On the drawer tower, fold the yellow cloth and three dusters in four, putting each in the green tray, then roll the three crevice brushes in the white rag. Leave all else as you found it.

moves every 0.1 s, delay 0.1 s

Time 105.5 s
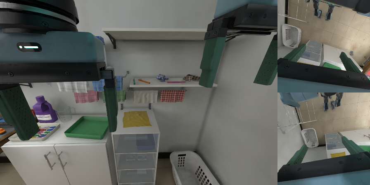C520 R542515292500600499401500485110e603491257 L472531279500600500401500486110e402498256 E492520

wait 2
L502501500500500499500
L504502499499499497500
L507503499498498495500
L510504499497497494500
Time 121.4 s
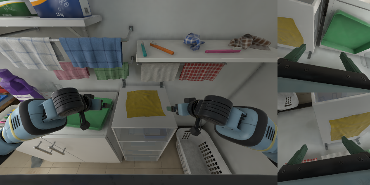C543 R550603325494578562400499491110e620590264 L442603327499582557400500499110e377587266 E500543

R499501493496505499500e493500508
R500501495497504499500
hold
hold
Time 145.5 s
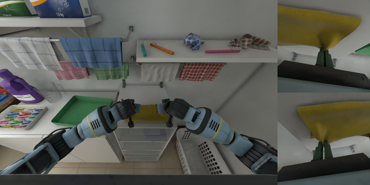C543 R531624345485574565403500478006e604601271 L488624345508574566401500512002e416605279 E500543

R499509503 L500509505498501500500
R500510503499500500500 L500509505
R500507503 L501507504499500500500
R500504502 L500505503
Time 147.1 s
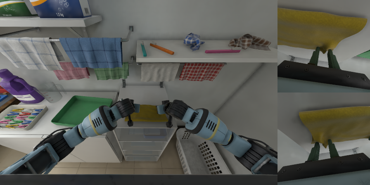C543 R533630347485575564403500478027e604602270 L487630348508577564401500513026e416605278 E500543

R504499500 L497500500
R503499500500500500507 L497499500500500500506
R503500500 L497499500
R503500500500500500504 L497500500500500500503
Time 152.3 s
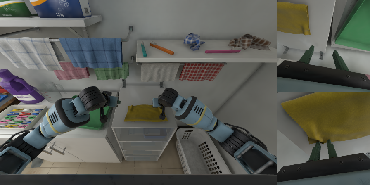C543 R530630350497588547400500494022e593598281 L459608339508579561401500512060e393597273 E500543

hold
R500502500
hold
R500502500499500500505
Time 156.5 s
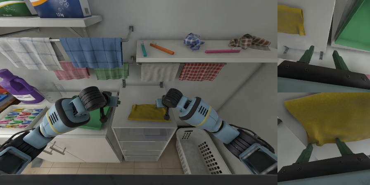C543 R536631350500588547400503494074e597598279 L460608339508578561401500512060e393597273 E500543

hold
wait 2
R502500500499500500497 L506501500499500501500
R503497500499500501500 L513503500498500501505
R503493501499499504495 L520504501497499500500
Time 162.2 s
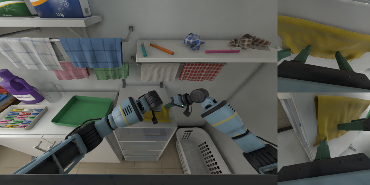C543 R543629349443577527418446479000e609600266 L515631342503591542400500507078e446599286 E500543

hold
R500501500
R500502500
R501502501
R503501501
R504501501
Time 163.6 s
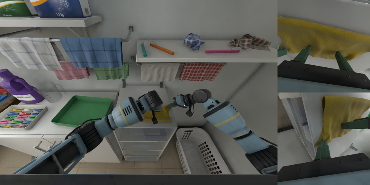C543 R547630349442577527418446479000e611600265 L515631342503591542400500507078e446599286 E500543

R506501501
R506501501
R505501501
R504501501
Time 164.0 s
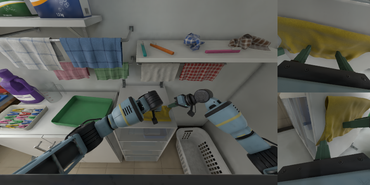C543 R549630349442577527418446479000e611599265 L515631342503591542400500507078e446599286 E500543

hold
hold
hold
R503495500
R506488500500500500510
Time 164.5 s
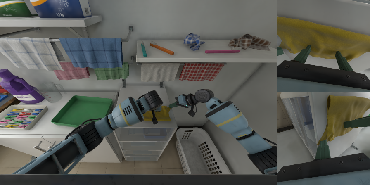C543 R550630349442577527418446479000e612599265 L515631342503591542400500507078e446599286 E500543

R509482501501500500506
R511480500502501499508
R513478499505502496500
R514478499508503494509
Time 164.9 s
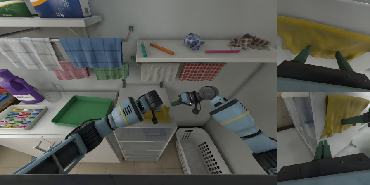C543 R553624349443577529418447479009e615597264 L515631342503591542400500507078e446599286 E500543

R514479498509503493500
R514480497509503493507
R515481496509503493500
R516482495509503493508
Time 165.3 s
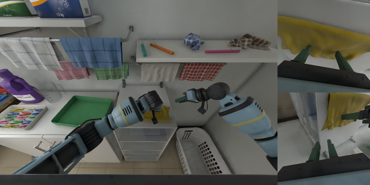C543 R559614348452578541412458477025e621593261 L515631342503591542400500507078e446599286 E500543

R515484494509503493500
R515485494509503493508
R515487493508503493500
R516489492508503493506
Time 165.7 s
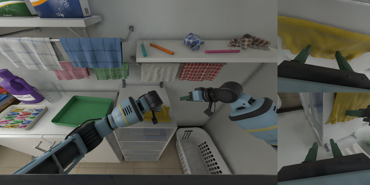C543 R566607346463576554407471476041e627588255 L515631342503591542400500507078e446599286 E500543

R515491492508503493500
R513493492508502494503
R510496493506502495500
R508498495504502496500
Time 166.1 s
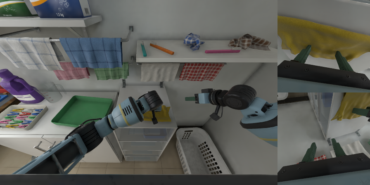C543 R572603342472572564404483477050e632584248 L515631342503591542400500507078e446599286 E500543

R504499498
R502500500501500500500
hold
hold
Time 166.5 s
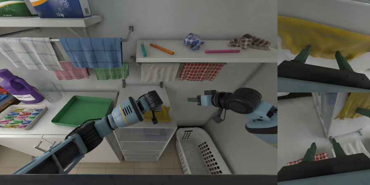C543 R575602341475570567403487478050e634583245 L515631342503591542400500507078e446599286 E500543

L499503500500500500494
hold
L499504500
hold
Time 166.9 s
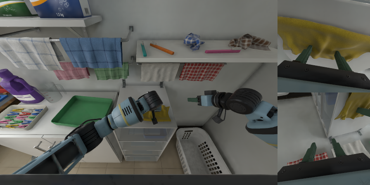C543 R575602341475570567403487478050e634583245 L515630341503591542400500507072e446599286 E500543

L500504500499500501494
hold
L499504500500500500493
L499504500500500500500
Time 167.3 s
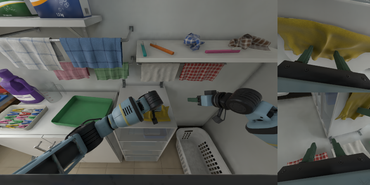C543 R575602341475570567403487478050e634583245 L515631342503591542400500508061e446599286 E500543

L499503500
hold
L499504500499500500495
hold
L499504500499500501493
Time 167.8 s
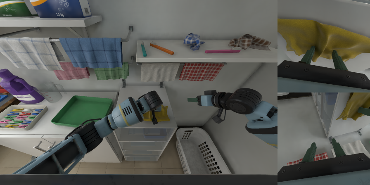C543 R575602341475570567403487478050e634583245 L515631341503591542400500508055e446599286 E500543

hold
hold
L500503500500500500500
L500504500500500500494
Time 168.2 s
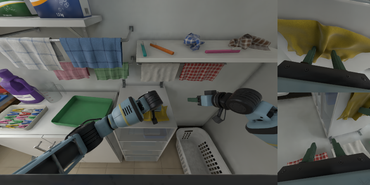C543 R575602341475570567403487478050e634583245 L515631341503591542400500508048e446599286 E500543

hold
L499504500499500501493
hold
hold
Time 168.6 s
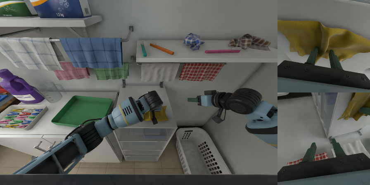C543 R575602341475570567403487478050e634583245 L515631342503591542400500508036e446599286 E500543

L499503500500500500500
L499503500500500500495
hold
L500504500499500500492
hold
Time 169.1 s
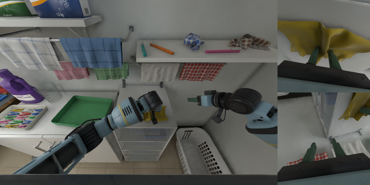C543 R575602341475570567403487478050e634583245 L515630341503591542400500508031e446599286 E500543

L499504500
L499504500500500501500
L499504500500500501495
hold
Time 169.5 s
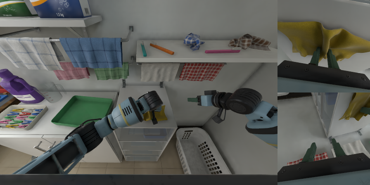C543 R575602341475570567403487478050e634583245 L515631341503591542400500508019e446599286 E500543

L499503500499500500493
hold
L500504500500500500494
L500504500500500500494
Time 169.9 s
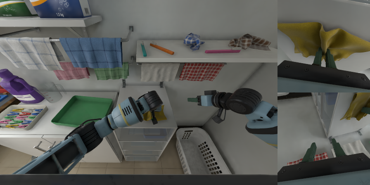C543 R575602341475570567403487478050e634583245 L515630341503591542400500508007e446599286 E500543

hold
hold
hold
L499504500499500501490
hold
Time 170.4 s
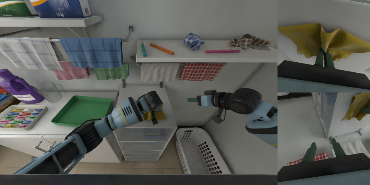C543 R575602341475570567403487478050e634583245 L515631341504590542400500508004e446599286 E500543

hold
L499503500
hold
hold
hold
L499504501
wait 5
L500498500
L500496500
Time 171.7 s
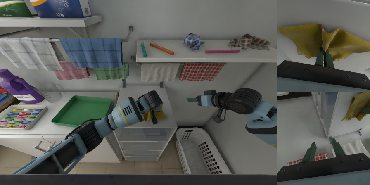C543 R575602341475570567403487478050e634583245 L515631341503591542400500508004e446599286 E500543

L500490501500499500500
L500486500
L500482500
L500482500
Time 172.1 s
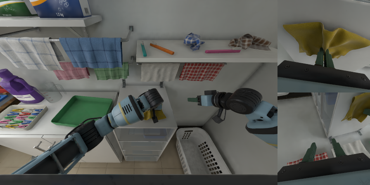C543 R575602341475570567403487478050e634583245 L515627341503591542400500507004e446597287 E500543

L500481500
L500481499
L500481499
L500481499
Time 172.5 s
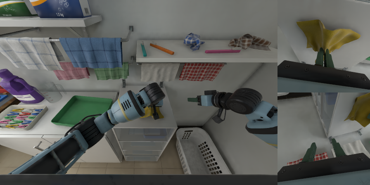C543 R575602341475570567403487478050e634583245 L515619341503591542400500507004e447594289 E500543

L500481500
L500482499
L501482498
L501481498
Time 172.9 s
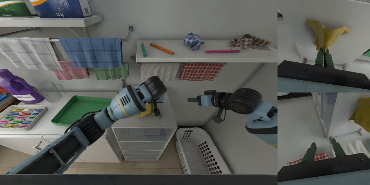C543 R575602341475570567403487478050e634583245 L515610341502591542400500507004e448591290 E500543

L500482499
L500484499
L500487499
L500491499e499494504
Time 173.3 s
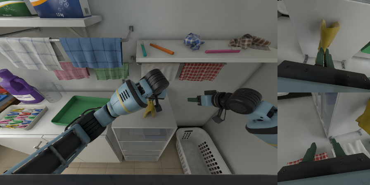C543 R575602341475570567403487478050e634583245 L515603340503591542400500507004e450588292 E500543

Le498496503
L500499500
L500500500
hold
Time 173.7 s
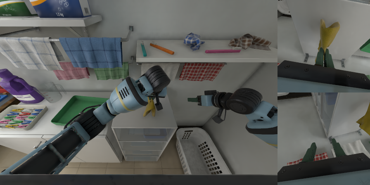C543 R575602341475570567403487478050e634583245 L515600340502591542400500507004e450586293 E500543

hold
hold
hold
hold
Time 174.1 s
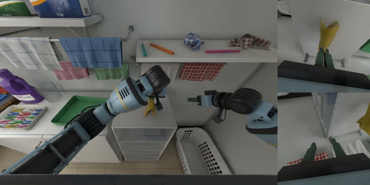C543 R575602341475570567403487478050e634583245 L515600340502591542400500507004e450586293 E500543

hold
hold
hold
hold
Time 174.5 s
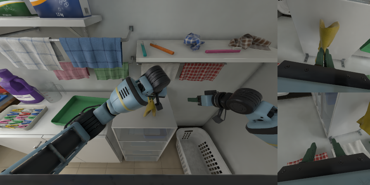C543 R575602341475570567403487478050e634583245 L515600340502591542400500507004e450586293 E500543

hold
L500500500500500498500
L500500500499499495500
L499500500498499492500
L499500500498499491500
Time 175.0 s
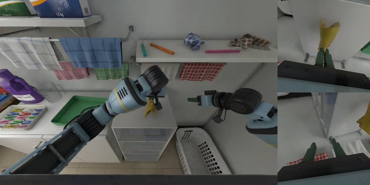C543 R575602341475570567403487478050e634583245 L515600340506591541400504506004e449587293 E500543

L498502499498499490500
L498502499498498489500
L497503500497498489500
L497503500497499488500
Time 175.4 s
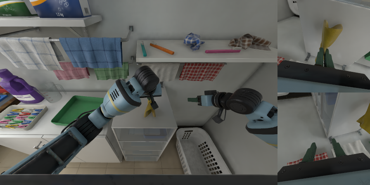C543 R575602341475570567403487478050e634583245 L514601340519590539402520503004e445592291 E500543

L497504500497499488500
L496504500498498489500
L496503500498498489500
L495504500498499488500
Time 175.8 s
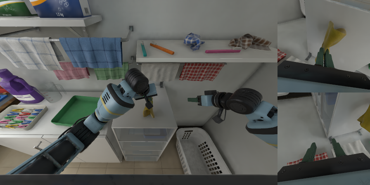C543 R575602341475570567403487478050e634583245 L512602340534587536407536500004e441598287 E500543

L493506500499499488500
L492508500499500488500
L489510500500500488500
L488512500500500488500
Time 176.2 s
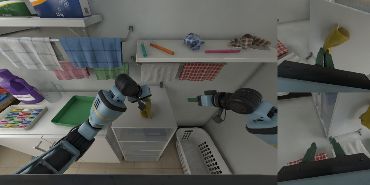C543 R575602341475570567403487478050e634583245 L509605340548580535415552499004e436605282 E500543

L486513500500500488500
L486513500500500488500
L485514500500500489500
L485513501500500490500
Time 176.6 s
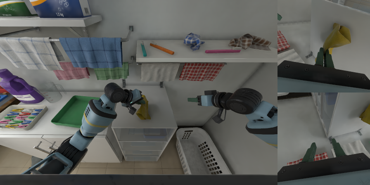C543 R575602341475570567403487478050e634583245 L503611340561571535425566499004e428613273 E500543

L486513501500500491500
L486513500500500493500
L485513500500499495500
L485512500500499495500
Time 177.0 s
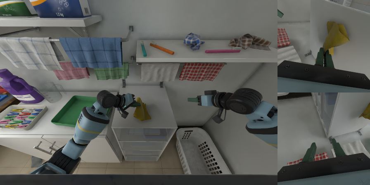C543 R575602341475570567403487478050e634583245 L497616340569563535433574499004e423618265 E500543

L484513500500500495500
L484514500500500495500
L485513500500500495500
L486512500500500495500
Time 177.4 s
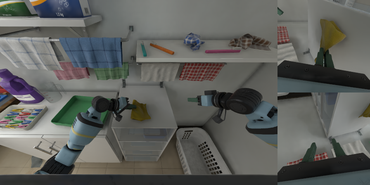C543 R575602341475570567403487478050e634583245 L490622339574558535439579499004e418621258 E500543

L488509501500500496500
L491506501500500497500
L496503500
hold
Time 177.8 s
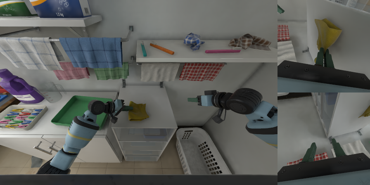C543 R575602341475570567403487478050e634583245 L486625340577554535443582499004e415622254 E500543

hold
L500500500
L500499500
L502495500500499502500
L504490499500498505500
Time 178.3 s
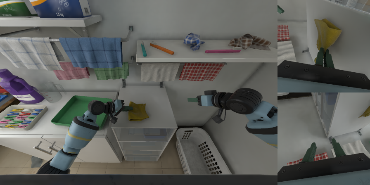C543 R575602341475570567403487478050e634583245 L486625339576554535443582499004e415622254 E500543

L505484498500497507500
L505480499499497509500
L504478498499497511500
L503476498499496512500
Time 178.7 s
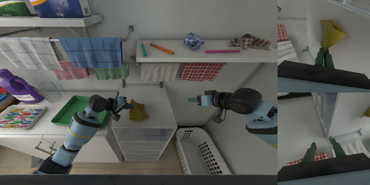C543 R575602341475570567403487478050e634583245 L488618339568563538434575496004e416620258 E500543

L501476497499493510500
L498477497499491508500
L495477497499490507500
L491476497498489506500
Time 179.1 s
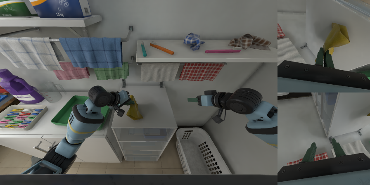C543 R575602341475570567403487478050e634583245 L487608338554572544425565487004e418616266 E500543

L488477496498489506500
L486479496498489506500
L485482497498489505500
L484487498498489505500
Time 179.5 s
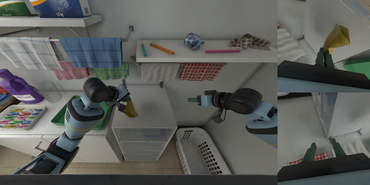C543 R575602341475570567403487478050e634583245 L482598336540577550423558473004e420611273 E500543

L482493499499489504500
L481497500500489503500
L477499501500488501500
L475500502500488500500
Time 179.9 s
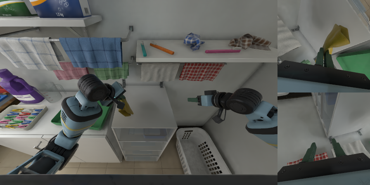C543 R575602341475570567403487478050e634583245 L474596336528579555426554459004e419609275 E500543

L472500502501488499500
L469500503501487499500e484501492
L468500503501488499500
L467500503500488500500
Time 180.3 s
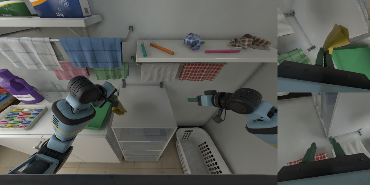C543 R575602341475570567403487478050e634583245 L462595337518578560436555447004e414611272 E500543

L466501503500488500500
L466500504501488499500
L467500505501487499500
L469500505501488499500
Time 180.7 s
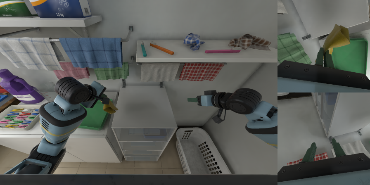C543 R575602341475570567403487478050e634583245 L447596338508577563447557437004e408611268 E500543

L470500505501489499500
L471501506501490499500
L471502507502491500500
L471503507502491500500e486499491
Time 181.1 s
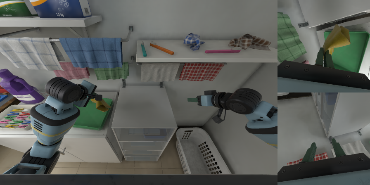C543 R575602341475570567403487478050e634583245 L434596340499576564458558430004e404611265 E500543

L471504509502491499500
L471505510502492499500
L472506511502492499500
L471507512502491499500
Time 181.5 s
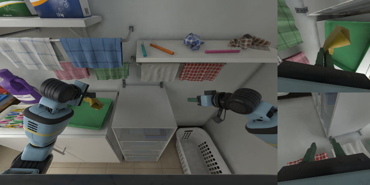C543 R575602341475570567403487478050e634583245 L422598344492574566467561428004e399611262 E500543

L472508512502491500500
L472508513502492500500
L473509514503492499500
L474510514503491499500
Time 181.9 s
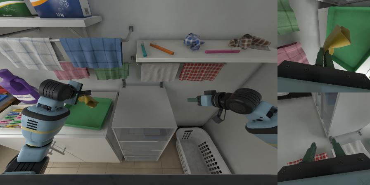C543 R575602341475570567403487478050e634583245 L410601350484573567477563426004e397612259 E500543

L475510514502491499500
L476509514502492499500
L477510515502492499500e497498501
L479511515502492500500
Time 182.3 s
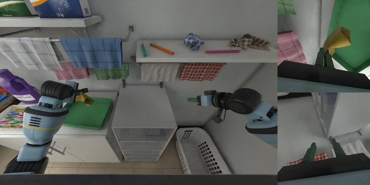C543 R575602341475570567403487478050e634583245 L399606356477571567487566426004e397612259 E500543

L480511515501495500500
L481512516
L481514517
L483516517
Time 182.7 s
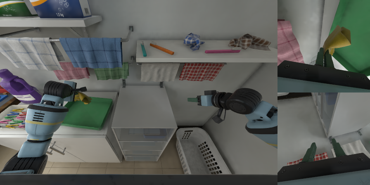C543 R575602341475570567403487478050e634583245 L390611362473570566492566426004e396610260 E500543

L485516517
L487515517
L490512514
L493509510
